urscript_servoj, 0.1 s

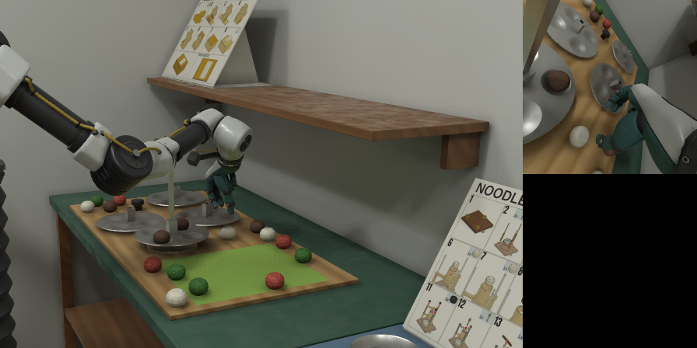R joints 27 39 74 62 -75 -63, 535 -463 89, 16 -15 -98, 67 75 0, 52, tips 15 13 125, 24 80 125, 7 80 126, -10 41 64, -21 39 58. Torso joints 388. Base. Camera -1012 -1067 540, 93 30 -22, 31 -95 1
servoj([0.4750, 0.6866, 1.2945, 1.0737, -1.3003, -1.1036])
rq_move(117)
set_thumb([0.015, 0.013, 0.125])
set_index([0.024, 0.080, 0.125])
set_middle([0.007, 0.080, 0.126])
set_ring([-0.010, 0.041, 0.064])
set_little([-0.021, 0.039, 0.058])
set_torso([0.388])
set_base([0.000, 0.000, 0.0000])

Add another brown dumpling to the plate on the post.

servoj([0.5316, 0.6546, 1.1742, 0.9641, -1.1609, -1.1259])
set_ring([-0.010, 0.041, 0.065])
set_little([-0.021, 0.039, 0.059])
set_base([0.000, 0.000, 0.0002])
